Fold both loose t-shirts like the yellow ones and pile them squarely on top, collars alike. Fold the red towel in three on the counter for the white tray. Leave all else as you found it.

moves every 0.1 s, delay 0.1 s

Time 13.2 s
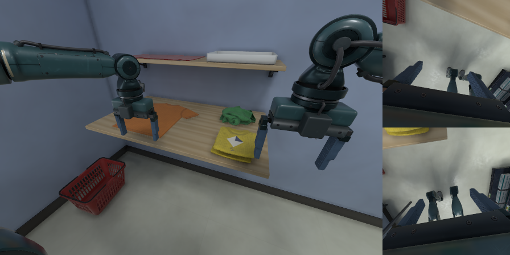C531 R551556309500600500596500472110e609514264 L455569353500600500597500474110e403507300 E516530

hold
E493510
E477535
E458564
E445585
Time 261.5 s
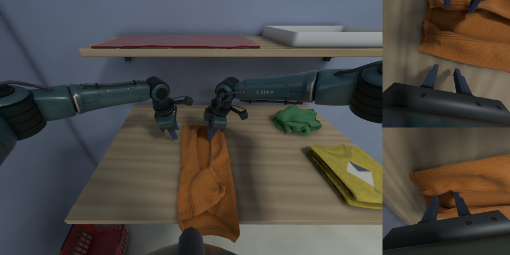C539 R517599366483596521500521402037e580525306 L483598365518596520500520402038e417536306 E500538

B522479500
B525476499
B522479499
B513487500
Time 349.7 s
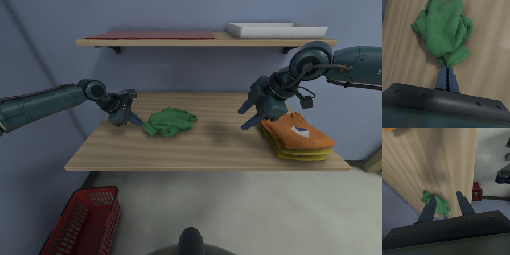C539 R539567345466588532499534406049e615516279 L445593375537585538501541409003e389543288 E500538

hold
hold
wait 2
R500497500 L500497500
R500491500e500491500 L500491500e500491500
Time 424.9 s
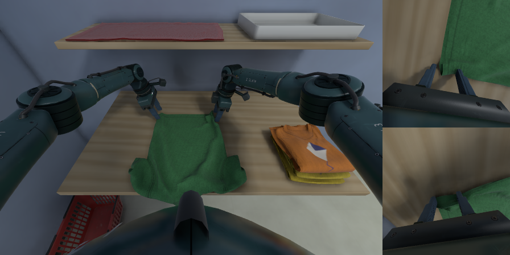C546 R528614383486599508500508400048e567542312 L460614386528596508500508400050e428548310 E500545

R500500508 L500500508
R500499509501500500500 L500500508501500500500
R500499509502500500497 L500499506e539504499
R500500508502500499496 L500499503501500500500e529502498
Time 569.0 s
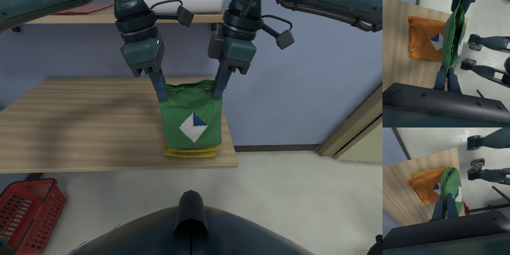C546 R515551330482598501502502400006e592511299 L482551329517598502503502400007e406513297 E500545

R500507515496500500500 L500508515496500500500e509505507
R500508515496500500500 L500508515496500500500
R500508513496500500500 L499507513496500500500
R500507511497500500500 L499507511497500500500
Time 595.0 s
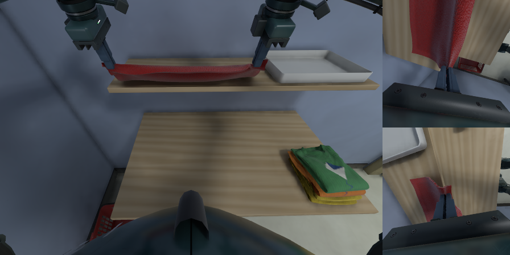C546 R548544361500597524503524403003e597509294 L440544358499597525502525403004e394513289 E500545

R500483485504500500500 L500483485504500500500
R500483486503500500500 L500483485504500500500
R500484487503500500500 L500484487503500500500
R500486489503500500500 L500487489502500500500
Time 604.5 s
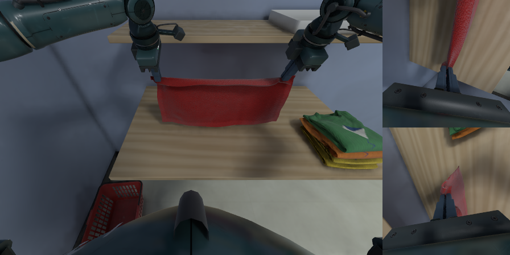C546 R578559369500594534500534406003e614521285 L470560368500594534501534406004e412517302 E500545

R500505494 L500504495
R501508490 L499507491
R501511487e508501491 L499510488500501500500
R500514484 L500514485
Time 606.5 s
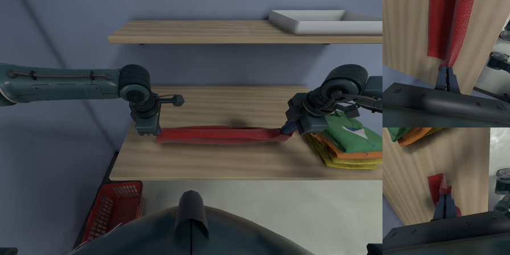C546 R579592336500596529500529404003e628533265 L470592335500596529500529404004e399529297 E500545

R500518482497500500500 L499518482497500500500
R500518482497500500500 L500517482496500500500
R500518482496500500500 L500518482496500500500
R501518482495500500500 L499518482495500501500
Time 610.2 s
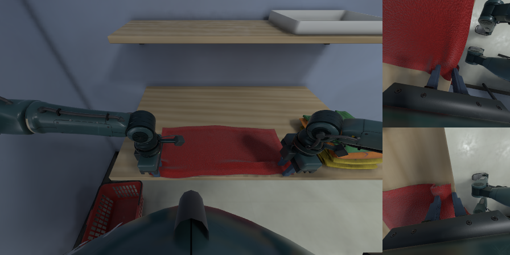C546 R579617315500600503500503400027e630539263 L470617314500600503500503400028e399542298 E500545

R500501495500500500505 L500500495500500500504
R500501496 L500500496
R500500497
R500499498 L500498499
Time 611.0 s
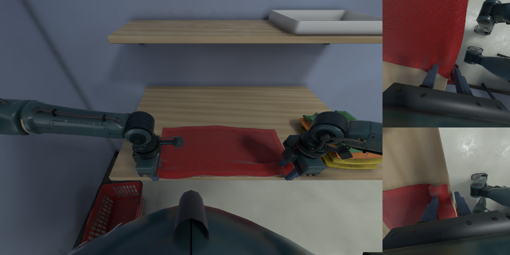C546 R579615312500600503500503400040e630538261 L470615312500600503500503400039e398541297 E500545

R499490502 L501491501e501494501
R500489502501500500500 L500490501501500501500
R500488502502500500500 L500488502503500500500
R500489502503500500500 L500489502503500500500
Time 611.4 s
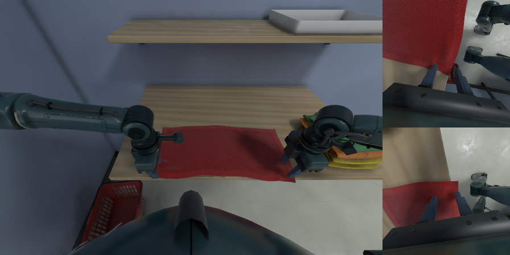C546 R579611313500600504500504400043e631537260 L470610312500600504500504400042e398538298 E500545

R500490502 L500491502502500500497
R500492501502500500497 L500493502502500500497
R500495501 L500494501
hold
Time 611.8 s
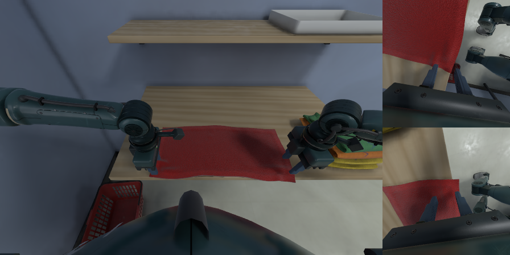C546 R579606313500600507500507400040e631537258 L470606313500600508500508400039e398536297 E500545

R500499501
hold
L500500500
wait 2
R497499504501502500500 L500500500500498500500
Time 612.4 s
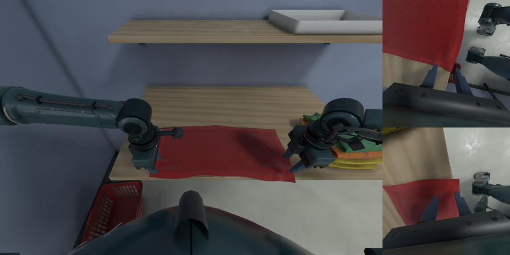C546 R579606314500600508500508400040e631537258 L470605313500600508500508400039e398535297 E500545

R493498508501504500500 L500500500500496500500
R487497513501506501500 L500499501501494500500
R483496517501507501500e491493523 L499499501501492499500
R479495521502509501500 L499499500500491499500
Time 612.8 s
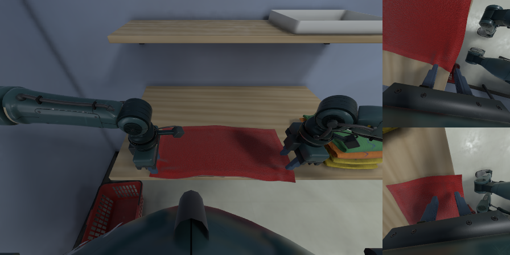C546 R576605317500600509495509401040e630536262 L470605313500600509505509400039e398535297 E500545

R477495524502511501500 L499499500500489499500
R475496524502512501500 L500499500501488499500
R475496523502511501497 L500499500501488499500
R474496522502512502500 L499499500500488499500
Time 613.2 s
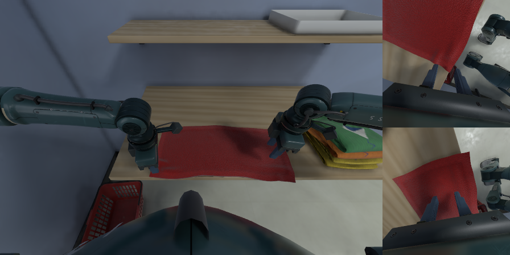C546 R566603326500599511480511403040e624534275 L470605313500600509521509403039e397536297 E500545

R474497521502512502500 L499499501500488499500
R474497521503512502500 L500499501501488499500
R474498520503512502500 L500500500501488499497
R473498519502512502500e479497522 L500500500500488498500
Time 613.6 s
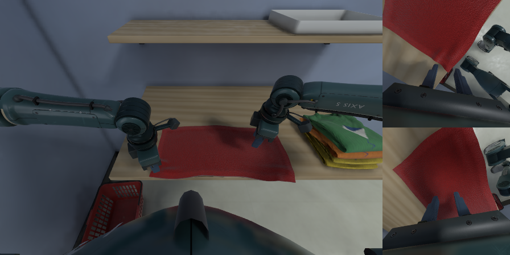C546 R555602336500599514462513408037e615533286 L470604313499599510538510408039e397536297 E500545

R473498518502512502500e478497521 L499500500500488498500
R473498517502512502500e477499520 L499500500501488498500
R473499515502512502500e476500519 L500500500501487499500
R472499514502512503500e477501517 L500500501501487499500
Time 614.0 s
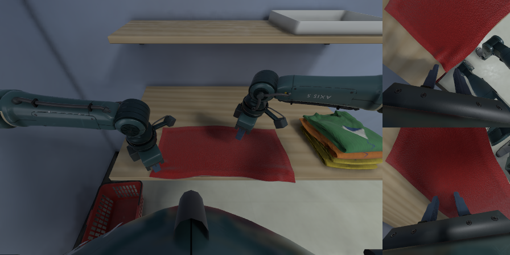C546 R544601343500599517446514417037e606533295 L470605313500599511554510416036e396537296 E500545

R472500513502512503500e476499516 L500500500500487498500
R472500512502513503500e476501515 L500500500500487498500
R471500511502513503500 L499500500501487498500
R471501511502514503500 L500500501501486498500
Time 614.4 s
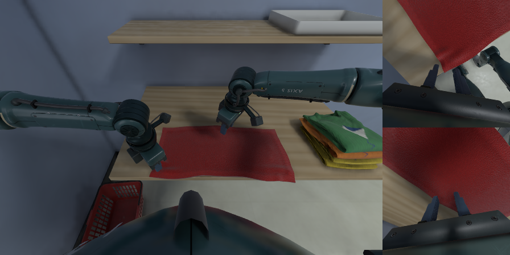C546 R531601349500598519431514429037e595533302 L470605313500599512570509429036e396538296 E500545

R470501510502516504500 L500500500501484498500
R469502510502517504500 L499501500501483498500e500500500
R468503510502517505497 L499501500501482497500
R468503510502517505500 L499502501501482497500
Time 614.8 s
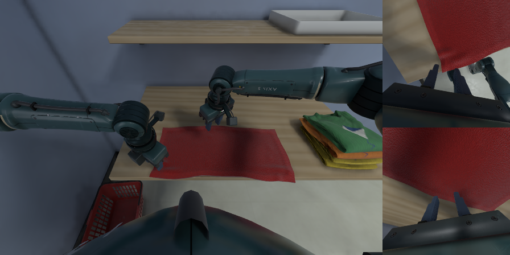C546 R519601353500598521416512447037e584534308 L469605314500599514584508447036e396538296 E500545

R468504509502518505500 L500502501500482497500
R468505508503518504500 L500503500501482497500
R467506508503517504500 L499503500501483497497
R468506507502515504500 L499503500501484498500
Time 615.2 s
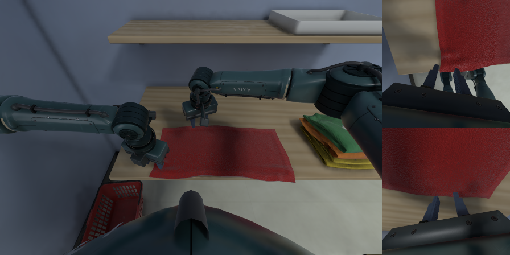C546 R505603357500597525404507471034e571537311 L469606314500599516596504472036e395540295 E500545

R468506506502514504500 L500503501501486498500
R469506505502512503500 L501503501501488498500
R469507504501510503500 L500504500500490498500e500500500
R469508503501507502500 L500505500500493499500
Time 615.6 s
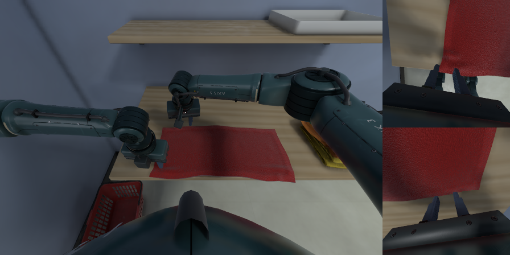C546 R491606360500596527400502492034e557540312 L469607314500599517600501493033e395542295 E500545

R470509502501504501500 L500505500501496499500
R473510500 L500508500
R478510500 L499510500500499500500
R484510500 L500510500
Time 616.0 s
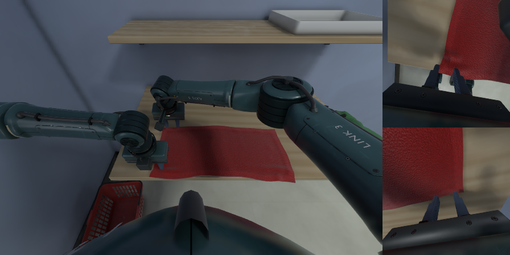C546 R478610361500596528400500500034e543544311 L469610314500598518600500500033e395543295 E500545

R489507500 L500507500
R494504500 L500504500
hold
hold
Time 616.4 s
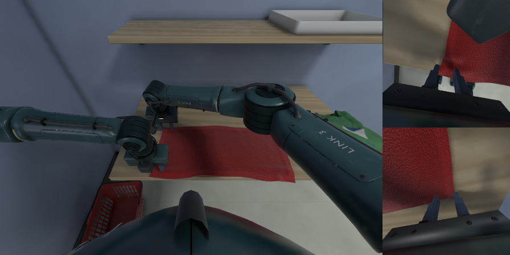C546 R473613361500596528400501499034e537546309 L469613314500598518600500501033e396545295 E500545

hold
L502501499
R500502501500501501500 L503502499
L504503498
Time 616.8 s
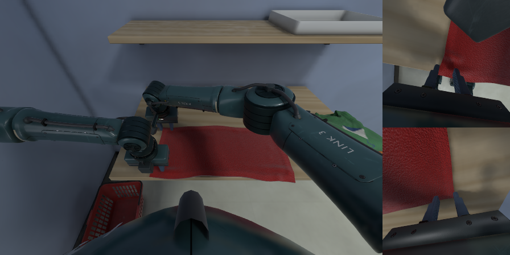C546 R473613361500596528400500499034e537546309 L469613314500598518600500501033e396545296 E500545

R501503500 L503503498499501500500
R500502500499500500500 L503503498
R500502500 L503503499
R500501500
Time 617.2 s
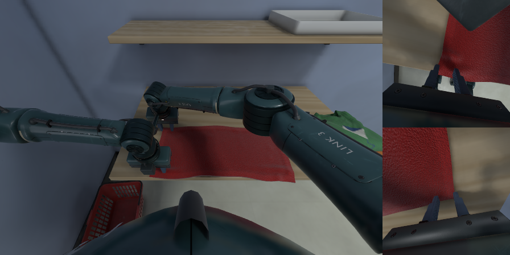C546 R473614361500596527400499500034e537547309 L471615313500599517600500500033e397546296 E500545

hold
L500500500
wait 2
R500501501 L500501500
R500503501 L500502500
R499503501 L500503500
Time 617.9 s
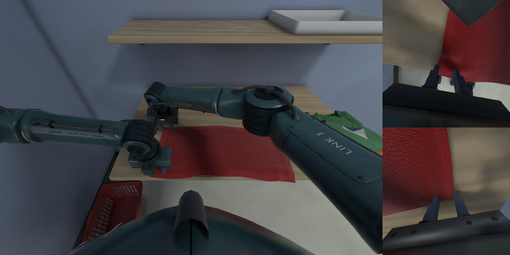C546 R473615361500596527400499500034e537547309 L471615313500599517600500500033e398546297 E500545

R500503501 L500503501
R500503501 L500503501
R500503501 L500503501
R500503500 L500503500
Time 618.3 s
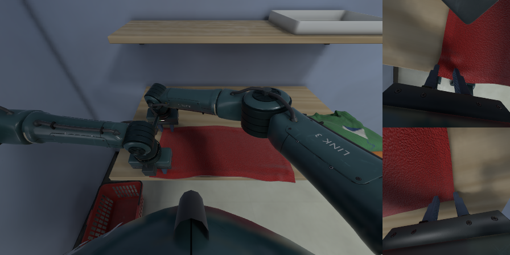C546 R473616362500596527400500500034e536548309 L471616313500599517600500500033e398547297 E500545

R500503500 L500503500
R500503501 L500504500
R500504501500500500494 L500504501500500500495
L499504501
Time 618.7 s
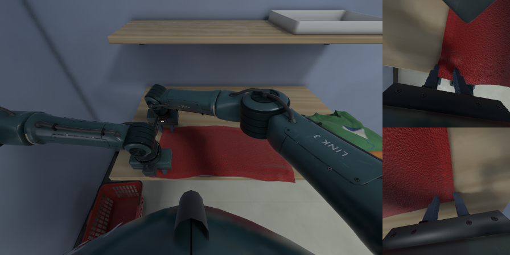C546 R473617362500596527400500500033e536549309 L471617314500599517600500500033e398548297 E500545

R499503501500500500495 L498503500500500500492
R498503501 L497503500
R497503500500500500495 L497503500500500500497
R497504500 L497503500
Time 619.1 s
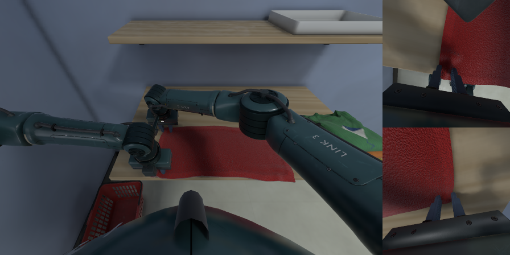C546 R473617362500596528400500500020e535549309 L471617314500598518600500500021e397548297 E500545

R497503500500500500496 L497503500499500500495
R496503500 L496504500
R497504500499500500495 L496503500500500500495
R497503499 L496503500
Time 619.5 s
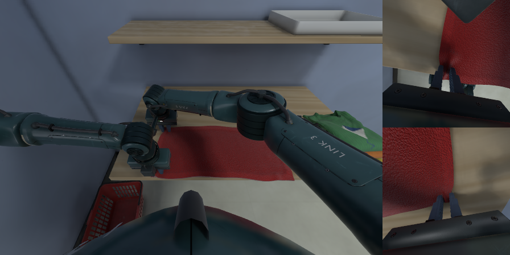C546 R472617362500596528400500500012e534549308 L470617314501598517600499500012e396548296 E500545

R497503499500500500497 L497503500499500501497
R496504500 L497503500
R497504500500500501497 L497504500500499500497
R497503499 L496503500
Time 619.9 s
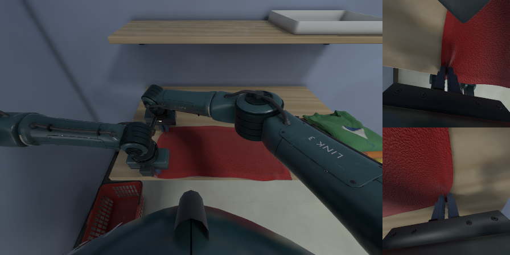C546 R471617362500596528400500500005e533549308 L469617314500599517600500500005e396547296 E500545

R497503499499500500500 L496503500
R496504499 L496504500
R496504500 L496503500
R497503500500500501490 L497503500499500501490
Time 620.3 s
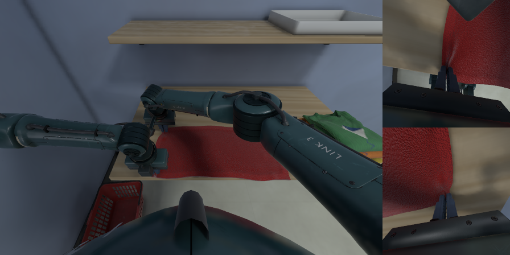C546 R470617362500596528400500501004e532549308 L468617314501598518600499500004e395548295 E500545

hold
hold
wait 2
R499500499 L499500500500500501500
R500497499499499501500 L499497500500500502500
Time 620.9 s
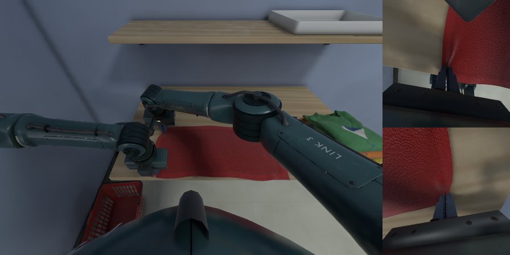C546 R470617362500596528400499501003e532549308 L468617314500599517600500500004e395547295 E500545

R501491500499499502500 L501491501500501503500
R502485500500500502500 L503485501500501503500
R504482500500500503500 L504482500500500504500
R505480500500499504500 L505480500500500505500
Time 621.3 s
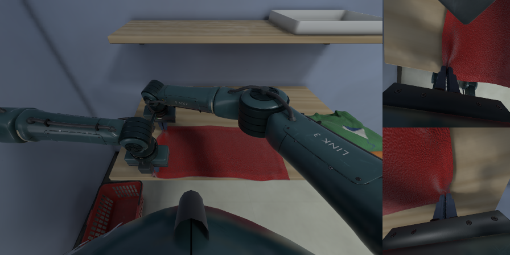C546 R470612362497596527400497500003e535547309 L468613314496598517600504500004e397545296 E500545

R506480501500500505500 L506480500500500505500
R506480500500500506500 L507480501500500506500
R507481500500500506500 L508480501500500506500
R509481501500500506500 L508480501500500506500
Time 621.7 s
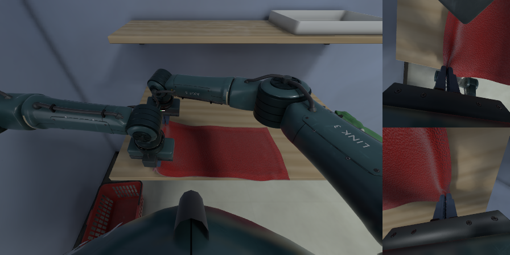C546 R473604362489596527401489499003e543543311 L471604314489598517599511500004e402541300 E500545

R509481501500500506500 L509481500500500507500
R509482501499500507500 L510482500500500507500
R510483501499500507500 L511482501501500507500e523485510
R511483501500500507500 L511482501500500507500e522483508
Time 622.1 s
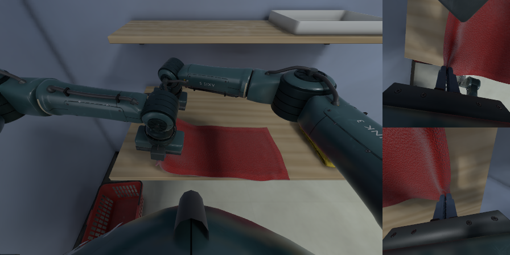C546 R477596362480594527402480500003e552540312 L476596314480596517598521500004e411536305 E500545

R510484500500500506500 L510485500500500507500
R510487500500500506500 L509487500500500506500e521485505
R508489501500500505500 L507489501500500504500e516482503
R506494500500500503500 L505494500500500503500e512484501
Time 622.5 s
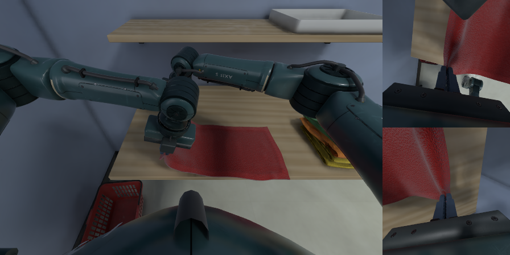C546 R481589362472592527404471500003e562538312 L480589314471594517596529500004e420529307 E500545

L503498500500500502500e507493501
R500499500500500501500
hold
hold
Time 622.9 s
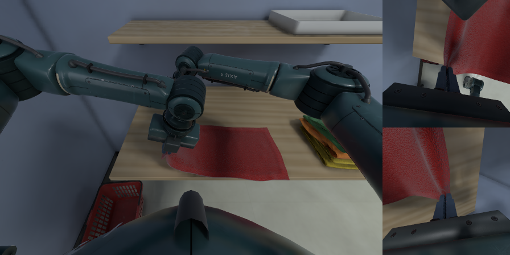C546 R483588362470592527405469500003e565538312 L481588314469594517595531500004e424525308 E500545

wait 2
R501502500500500501500 L500502500500500502500
R501505501500500503500 L501505500500500503500
R502508501500500506500 L502509500500500505500e513500503
R503510501500500507500 L503511500500500507500e518496503
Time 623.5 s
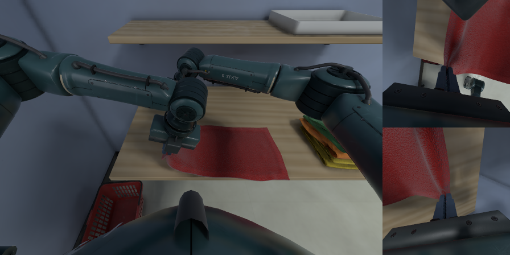C546 R483589363469591527405468500003e566539312 L481589314468593517594533500004e425526308 E500545

R503512500501500507500 L503511501501500508500e520495503
R503511500501500507500 L503511501501500507500e521495502
R502509500500500506500 L502509500500500505500
R502507501500500505500 L502507500500500504500
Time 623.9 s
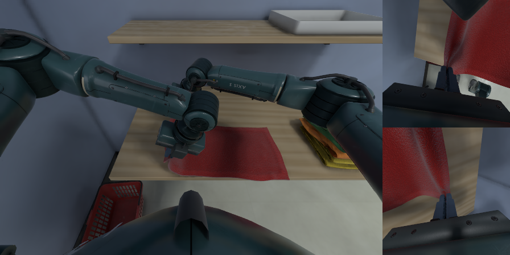C546 R484594363460587528409458499003e571544311 L482594315458589518591542500004e433524310 E500545

L501504500
hold
hold
hold
